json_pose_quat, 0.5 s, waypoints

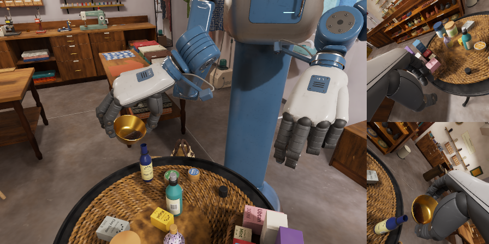R 656 -375 1204, -11 -37 -92, 57 -79 24, 72, tips 21 16 177, 33 109 178, 9 110 178, -14 61 79, -31 59 72. L 661 33 1199, 0 0 -100, -95 31 0, 32, tips 21 -40 177, 34 -93 178, 9 -93 177, -14 -57 94, -30 -55 84. Camera 1130 -97 1536, -83 -22 -51, -24 97 -2
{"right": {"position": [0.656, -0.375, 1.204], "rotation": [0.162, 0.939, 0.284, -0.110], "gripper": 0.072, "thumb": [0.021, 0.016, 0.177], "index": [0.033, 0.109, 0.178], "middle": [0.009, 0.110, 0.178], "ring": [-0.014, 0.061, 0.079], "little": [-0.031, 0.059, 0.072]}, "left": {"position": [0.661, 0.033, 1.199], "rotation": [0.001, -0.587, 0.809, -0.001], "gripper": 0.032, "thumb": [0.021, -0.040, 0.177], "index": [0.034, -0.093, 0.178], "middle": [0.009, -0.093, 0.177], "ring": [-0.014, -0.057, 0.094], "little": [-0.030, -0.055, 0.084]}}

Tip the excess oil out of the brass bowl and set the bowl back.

{"right": {"position": [0.695, -0.401, 1.207], "rotation": [0.084, 0.953, 0.286, -0.048], "gripper": 0.057, "thumb": [0.022, 0.031, 0.176], "index": [0.033, 0.100, 0.177], "middle": [0.009, 0.103, 0.177], "little": [-0.030, 0.059, 0.073]}, "left": {"ring": [-0.014, -0.057, 0.093]}}
